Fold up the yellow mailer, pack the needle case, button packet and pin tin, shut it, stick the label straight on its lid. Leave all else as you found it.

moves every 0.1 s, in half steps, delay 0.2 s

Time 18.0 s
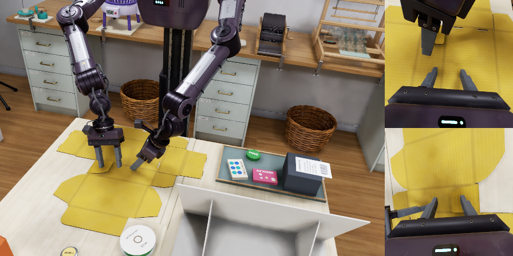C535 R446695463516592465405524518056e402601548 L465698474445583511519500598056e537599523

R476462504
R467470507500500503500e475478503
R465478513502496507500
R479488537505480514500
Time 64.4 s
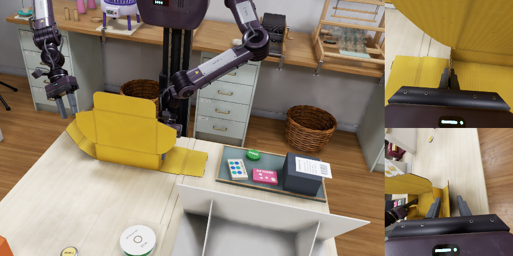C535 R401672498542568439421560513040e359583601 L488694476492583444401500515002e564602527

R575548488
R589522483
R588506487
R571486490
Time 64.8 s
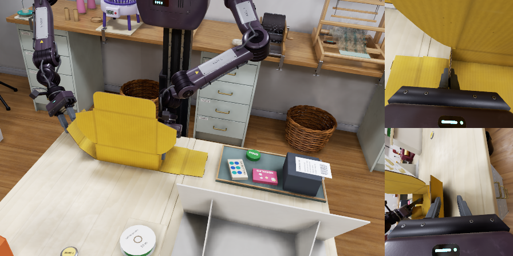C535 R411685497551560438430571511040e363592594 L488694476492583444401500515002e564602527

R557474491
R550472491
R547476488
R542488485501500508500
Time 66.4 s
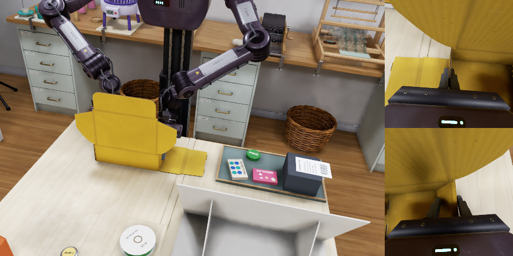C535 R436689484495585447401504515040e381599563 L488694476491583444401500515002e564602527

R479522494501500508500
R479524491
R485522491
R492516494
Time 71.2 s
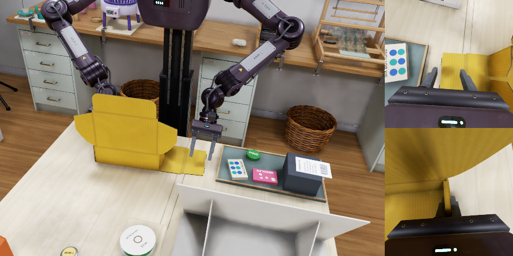C535 R432697481493586449401499513009e384601561 L522692479486584448401492513056e594594541

hold
L498514503
L496530505
L495530504500498500500e485510491
L492522504
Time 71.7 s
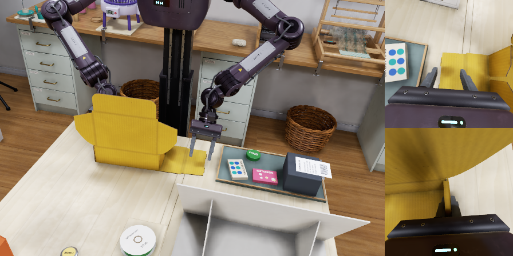C535 R432697481493586449401499513009e384601561 L522695479486584448401492513056e593596541

L488512503
L481506505
L478504506
L481502505
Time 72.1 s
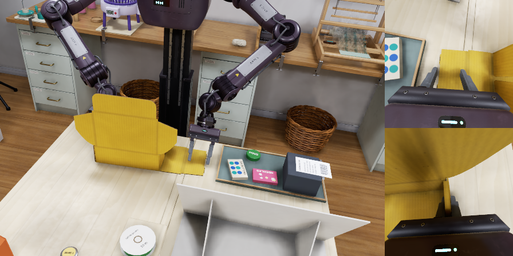C535 R432697481493586449401499513009e384601561 L521698479488584447401493512057e591597540

L484498505
L484494505
L484488505
L482482504501502506500
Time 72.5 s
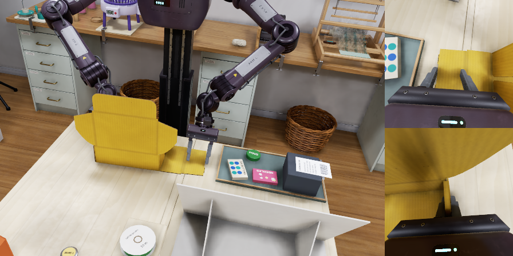C535 R432697481493586449401499512009e384601561 L520698480489584448401494511057e590597539

L481476505
L479474504
L476474504
L474474505
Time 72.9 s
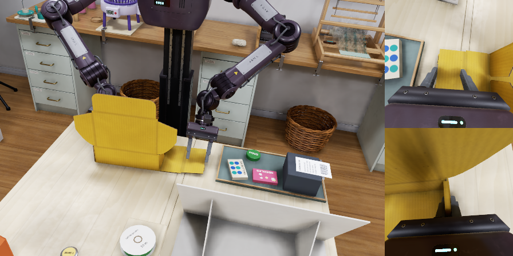C535 R432697481493586449401499512009e383601561 L519694480488584448401493512057e591596540

L472476506
L471478505502502507500
L472480506504502518500
L472480506504502531500
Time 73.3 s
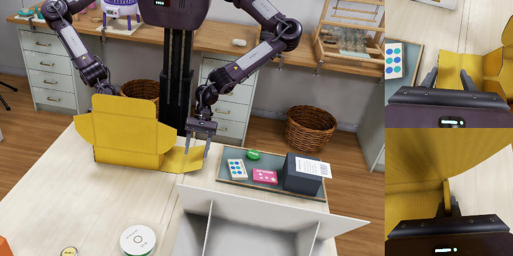C535 R432697481493586449401499512009e383600561 L518689480488584448401493511057e592595539

L475482506506504538500e528486522
L478484506505504539500e527488524
L485484503505502539500e526492525
L489486504505500536500
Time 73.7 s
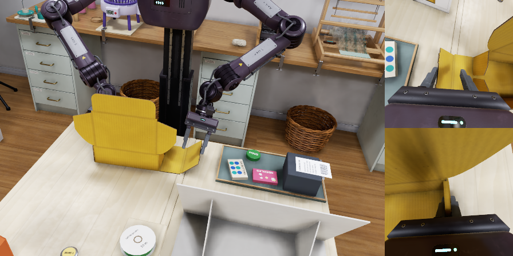C535 R431697481493586449401499513009e384600561 L514685480471582451405473512056e597592544

L493490502503500525500
L496496502501500511500
L497498500499500504500
L497500500
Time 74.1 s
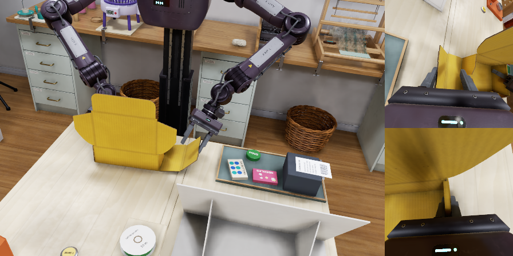C535 R431697481493586449401499513009e383601561 L512683481453575453413452511056e601592548

hold
hold
L506500499498500486460
L511498499497500475460
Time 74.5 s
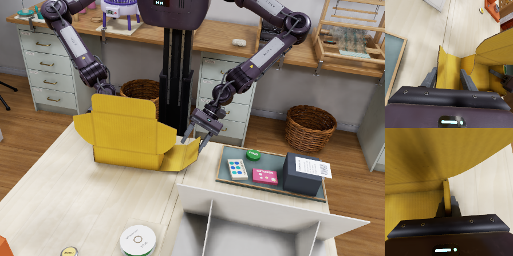C535 R431697481493586449401499513009e383601561 L512683481453574452413451511056e601592548

L506496499497500475460
L496494502498500480460
L492496501499500484461
L492496501499500489500
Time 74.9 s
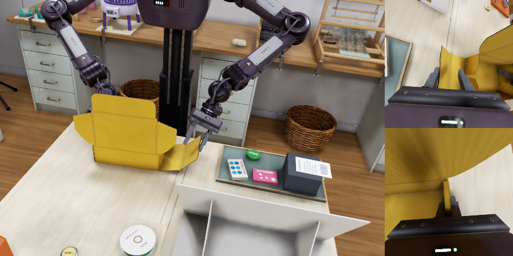C535 R431697481493586449401499513009e383601561 L514682481465580451407466512032e599591545

L492494501498502493500
L494488501499500492500
L486474502499500489500
L476462504498500483500e473492469
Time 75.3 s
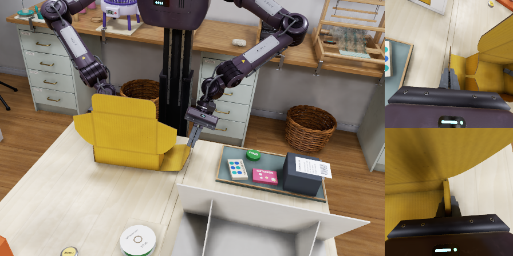C535 R432697481493586449401499513009e384601561 L512681481470582450405473512002e597592543

L462456506497500478500e453494453
L449456506497502475500
L435460508497502475500
L430470509497502475500
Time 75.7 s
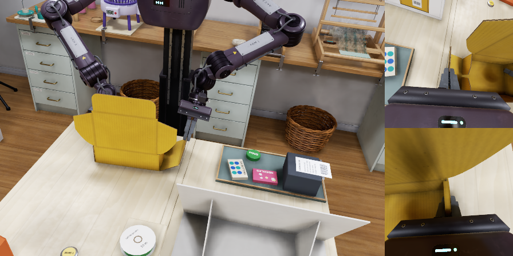C535 R432697481493586449401499512009e384600561 L506673482483584449401488512002e587591534

L434482510496502479500
L448492508497502485500
L471500505498502493500
L488504503
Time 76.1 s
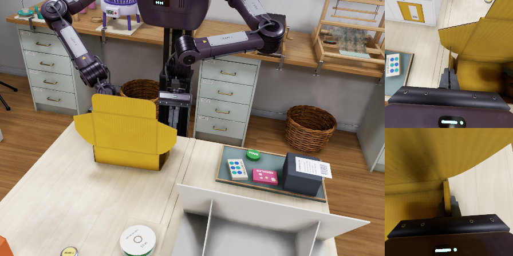C535 R432697481493586449401499513009e384601561 L494666483500585447401507512002e565594524

hold
hold
L502500501501502508538
L507496501502502517500e547488511
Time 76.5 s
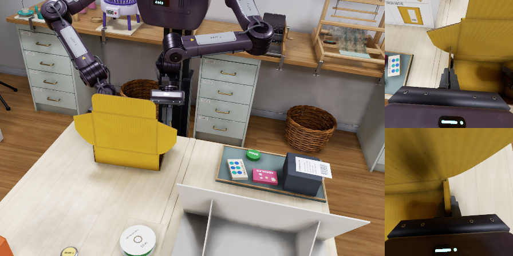C535 R432697481493586449401499513009e384601561 L491666483502585447401510512002e563595523

L526492500504500534500
L545488497506500548500
L571496494507500553500
L589508490507502556500
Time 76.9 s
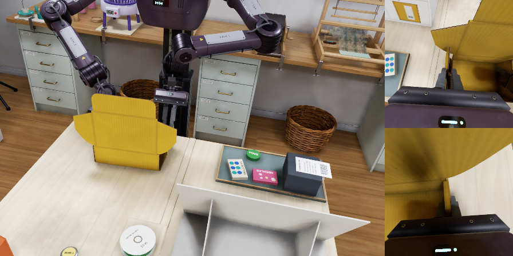C535 R432697481493586449401500513009e383601561 L495665483487585449401492512027e583592531

L597520486506502558500
L601534484506500558500e575474593
L580552488504500551500
L539570495503500542500
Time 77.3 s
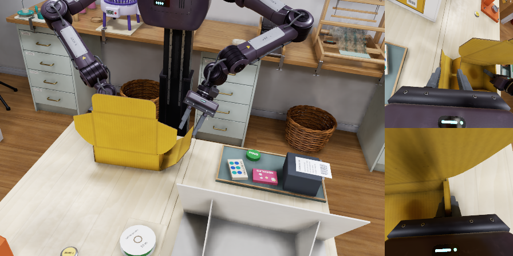C535 R432697481493586449401499513009e384601561 L514668481453575453413452510040e607586554

L488572503502500530500
L443558509502500514500
L416536513
L409514513e463534469
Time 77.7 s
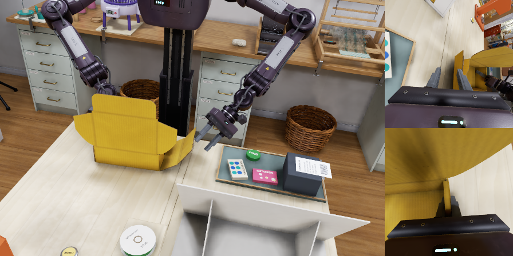C535 R432697481493586449401499513009e384600561 L519682480434560455429430509040e604594554

L420496512e471520472
L436478511e480508480
L447472510
L454474507
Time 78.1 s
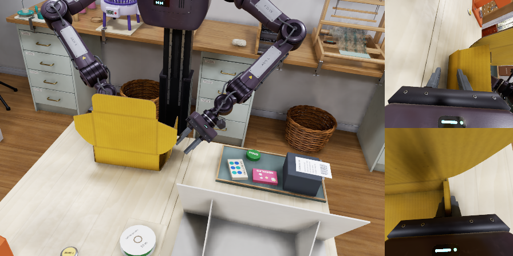C535 R432697481493586449401499512009e384601561 L501684482434560455430429508040e598599549

L455482503498502496500
L457492497497502490500
L459502491497500475500
L467516487496500456500
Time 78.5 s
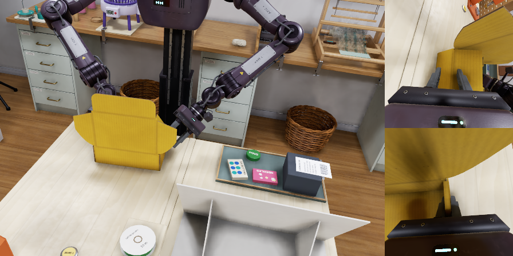C535 R432697481493586449401500513009e384601561 L491680483436562455428431509039e594601546

L478524480494500442500e427502441
L487532475493500434500e408504436
L491538473492500435500e394512444
L494542478491500443500e393518458
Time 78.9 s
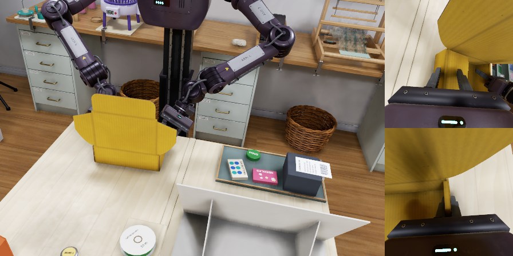C535 R432697481492586449401499513009e384601561 L485682480460578452409460512040e580602534

L498532486495500458500e416514475
L501516493498498480500
L502506497499498494500
hold
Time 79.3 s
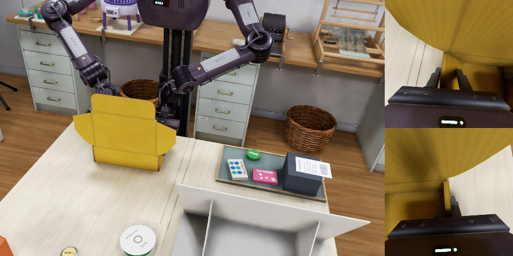C535 R431697481492586449401499514009e384601561 L484689476489585448401496513040e564604528

hold
L511514493500500497490
L518524486499500494490
L519526485499500494468
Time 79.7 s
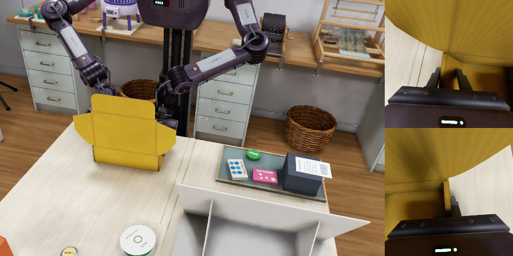C535 R431697481492586449401499514009e384601561 L484689475491585448401497513040e563604528

L514520488
L511514493
L510512497
L512508497
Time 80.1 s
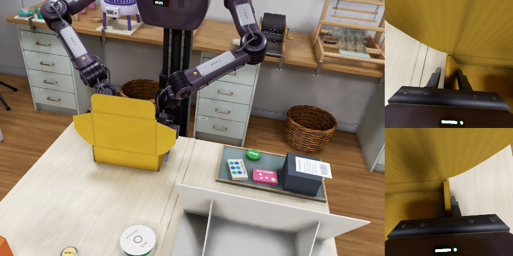C535 R432697481493586449401500514009e384601561 L485694473492585447401499513031e562605528

L512504497
hold
L508508499
L503520500
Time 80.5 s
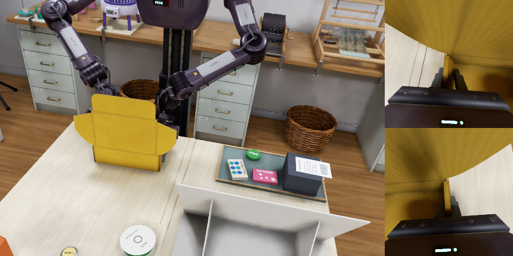C535 R432697481493586449401500514009e384601561 L486693473491585447401498513019e563605528

L499530502
L499536502
L500538503
L499536504503500500497
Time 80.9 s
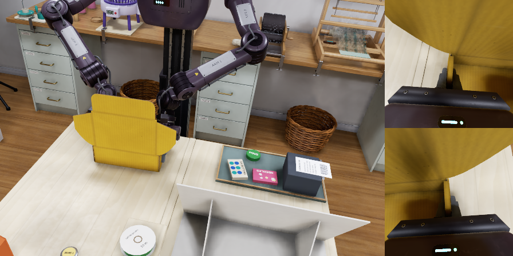C535 R432697481492586449401499514009e384601561 L487695472493584447401500513010e562606528

L499540504
L499538504500498500505
hold
hold
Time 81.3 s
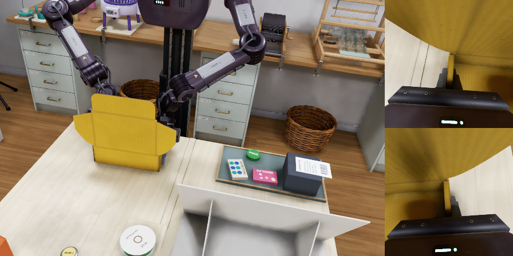C535 R432697481492586449401499514009e384601561 L487696472493585448401500513009e561606528

hold
hold
hold
hold
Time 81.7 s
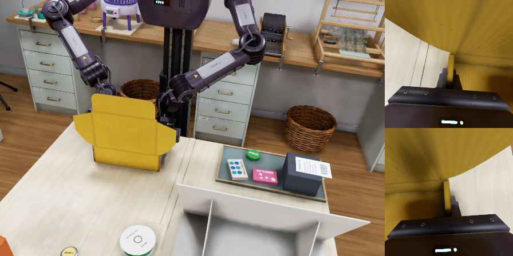C535 R432697481492586449401499514009e384601561 L487696472493585448401500513009e561606528

hold
R503506500496496499540 L498530499
R502498497496496499540 L498524499
R501492496496496499540 L500520497
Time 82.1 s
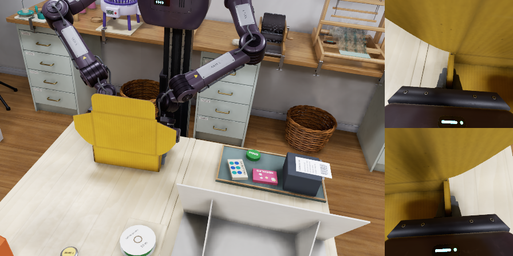C535 R432697481493586449401499513009e384601561 L487696472493585448401500513009e561606528

R502480497496496499540 L498518499e490500497
R502456507500498500540 L498518499
R502434520506496499540
R498414529508490496528e465458516
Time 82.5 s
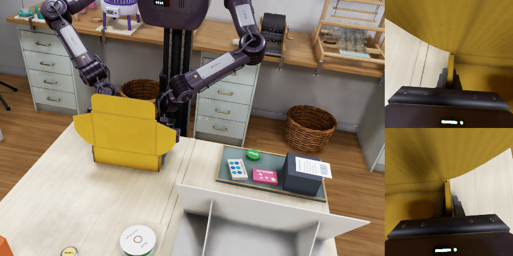C535 R432694481493585448401500512035e382599562 L487696472493585448401500513009e561606528

R494408534509478492500e454446527
R481428531507448485500
R468452528504420478500
R455464518494410475500
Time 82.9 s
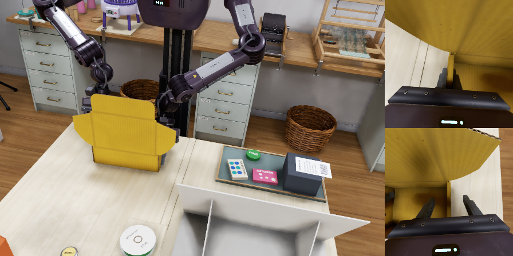C535 R431675487504588453400504498070e371589570 L487696472493585448401500513009e560605528

R448468505482410474500
R438472485466416471500
R430474466452428470500
R431480442451448475500
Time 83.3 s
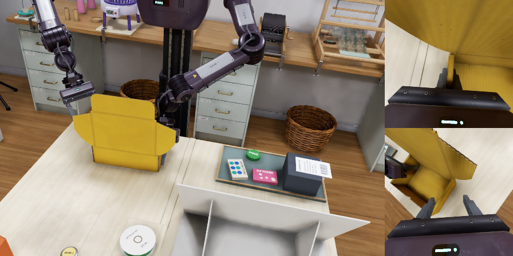C535 R421667490548580464425517436070e364583581 L487696472493585448401500513009e561605528

R445486417456470481500
R470496398473496489500
R497504396489514494500
R534506427498512496500
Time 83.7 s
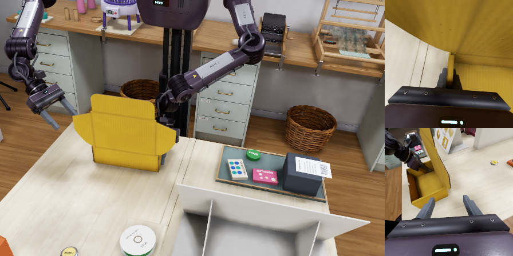C535 R407664475572557461452501412070e371588570 L487696472494585448401500513009e561605528

R557504469498502496500
R548502517498488496500
R530500549498478496500e491488505
R530496553496472495500
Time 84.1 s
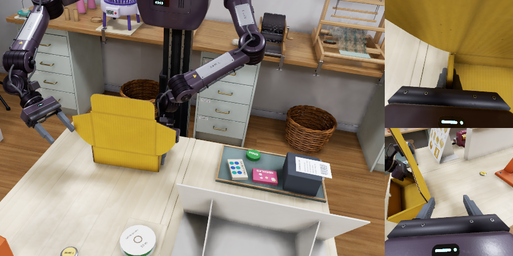C535 R414665463573553456449500414070e376591564 L487696472493585448401500513009e561605528

R540494543498470493500
R552484530499468489500
R562474521497468488500
R567470509497472488500
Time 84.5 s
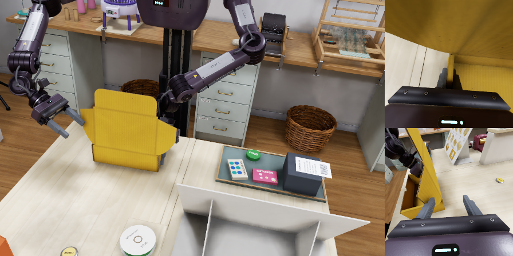C535 R421664473583548472468499405070e376589562 L486696472491585449401499514009e562605528

R563470501499480489500
R553476493501488493500
R540484491501494496500 L504516501497496498500
R523494493500498497500
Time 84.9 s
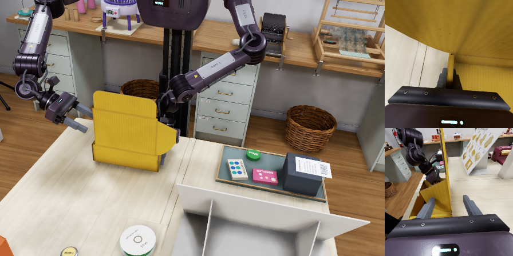C535 R434658474590541487486499401070e382588556 L486696472492585449401499514009e561605528

hold
hold
hold
L502500501500500500500
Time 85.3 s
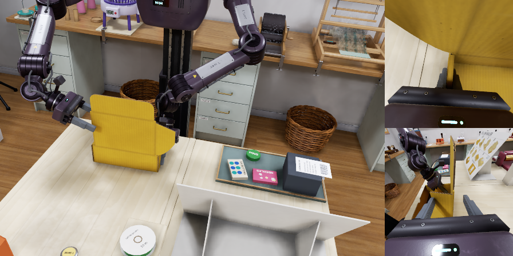C535 R438657473591539489488499401070e383588555 L486696472493585449401500513009e561605528

hold
hold
R504496505500500500500 L502500504
hold
L502498504500500500500
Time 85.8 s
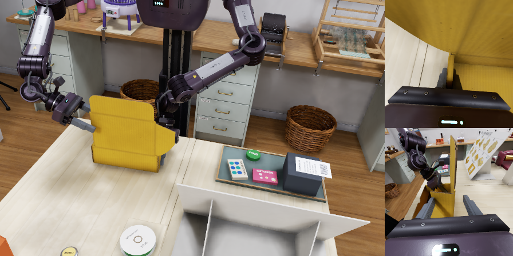C535 R438657473591539489488499401070e383588555 L486696471493586449401500513009e561606528

hold
hold
hold
R514500498500500497460 L502498501500500500540
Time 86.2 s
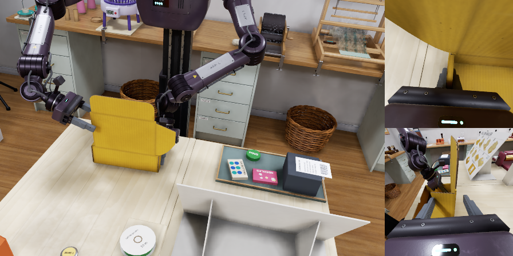C535 R437657473591539489488499401070e383588555 L486696472493586449401500513009e561606528

R525498494500500497460 L502498501500500500540
R525498497500500497460 L500498503499502502540
R520498500500500500460 L502498504497502500540
R513500503500502500460 L503500502498500499540
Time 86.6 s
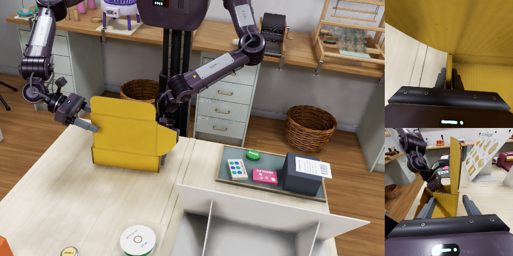C535 R441657472592537489488500401046e384589554 L486696472493586449401499513036e561605528

R509498502500502500461 L503502500500500500536
R503500502500500500500 L504504501497500500500
L504504501496498499500
L504498501
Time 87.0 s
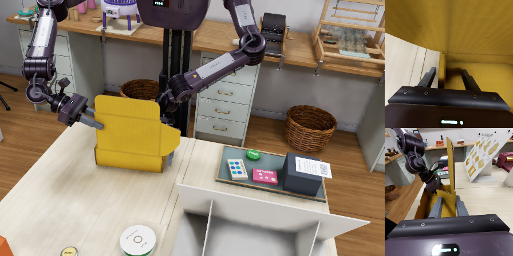C535 R442657472592537489488500401017e385589554 L486696472493585448401500513079e562605528

L502484504
R504498501 L505458514503500500500
L509430525508500499500
L521408532511506499500e528472494
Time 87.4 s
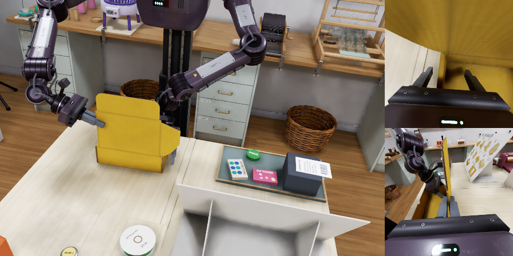C535 R442657472592537489488500401005e385590554 L487692473494586449401500513080e563605528

L540400531514516495500
L575432510513534493500
L610474489511552493500
L627496480508562493500
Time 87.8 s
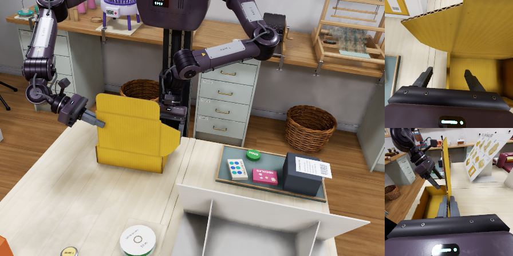C535 R442657472592537489488500401005e385590554 L495674478490590458404502527080e575597529

L630500476505564494500
L627502480505564494500e563460539
R499498504 L624502480505562494500e544464529
L624502477505562494500e525470514
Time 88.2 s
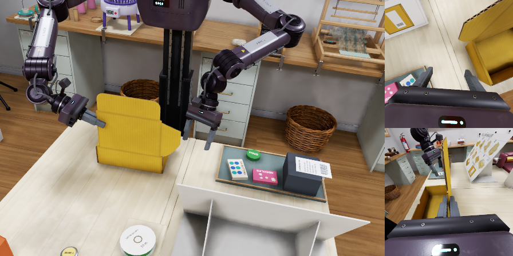C535 R443657472592538489488500401005e385590554 L524674473477593471427504568080e595588539

L624504480506564492500
L627502480506564492500
L626504481505562494500
L620510482505560494500
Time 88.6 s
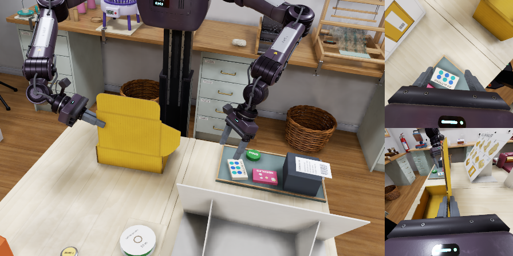C535 R443657472592537489488500401005e385590554 L555675467472595490473503596080e599582541

L611516485505556494500e434486439
L580530488502540494500e430498443
L546542490499522494500
L517536501500510497500
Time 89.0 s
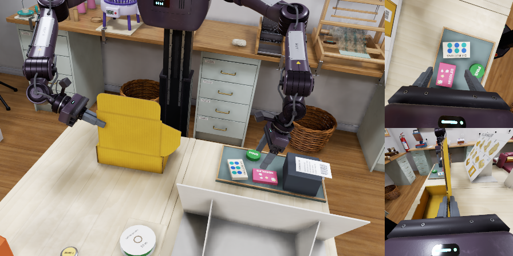C535 R443657471592538489488500401005e385589554 L576679464473596502507500600080e589580532

L504514505
L501502506
hold
hold
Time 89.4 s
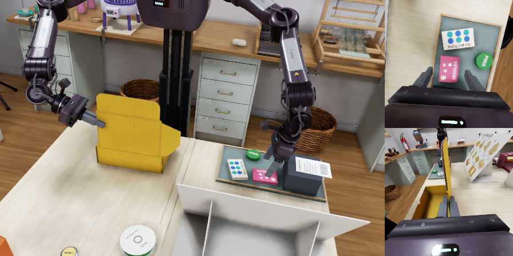C535 R443657472592537489488500401005e385590554 L578685463474596503511500599080e584583529

hold
hold
hold
L498498509
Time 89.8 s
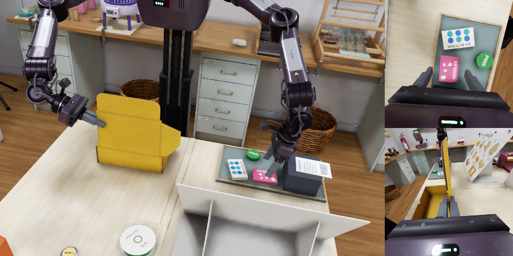C535 R443657472592537489488500401005e385590554 L578685463474597503511500599080e584583529

R497496508 L497496510
hold
R498496506
hold
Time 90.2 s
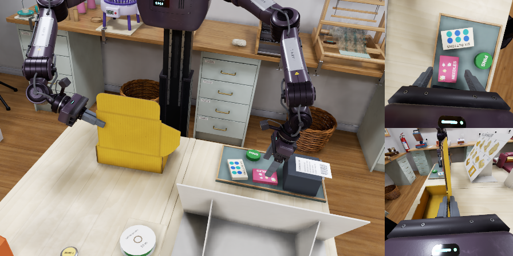C535 R442657472592538489488500401005e384589555 L578685464474597503511500599080e585583530

hold
L502522504500502500500
L508544503500504500500
L505548504
L499538504
